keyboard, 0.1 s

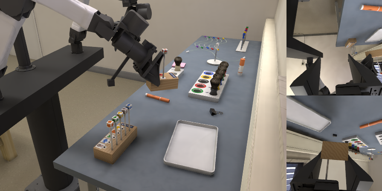R 38 322 744, 75 63 21, -27 0 96, 60. L -91 299 1048, -27 63 -72, 94 -1 -35, 75. Camera 1246, 0 46 89, 100 0 0

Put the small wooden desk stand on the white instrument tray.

R> d11 s10 e4 x10
